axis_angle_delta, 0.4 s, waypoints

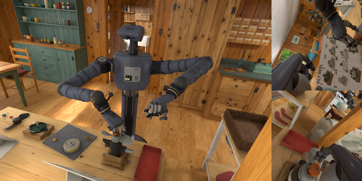R 541 -85 226, 0 0 -100, 44 90 0, 58, tips 15 8 125, 24 81 125, 6 82 126, -10 40 66, -21 39 59. L 626 101 378, 51 -11 -85, -23 94 -26, 25, tips 16 -19 106, 16 -74 107, 7 -43 74, -10 -40 66, -22 -39 60. Base. Camera 1160 -40 806, -89 6 -46, 4 100 7

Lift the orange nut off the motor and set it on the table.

right position: 0.0 0.0 0.0; gripper: 4.5; thumb: 0.0 0.6 0.0; index: 0.0 -0.8 0.0; middle: 0.0 -0.8 0.0; little: 0.0 0.0 0.0
left position: 0.0 0.0 0.0; gripper: 2.5; thumb: 0.1 0.0 0.0; index: 0.0 0.0 0.0; middle: 0.0 0.0 0.0; ring: 0.0 0.1 -0.1; little: 0.0 0.0 0.0
base: 0.0 0.0 0.0
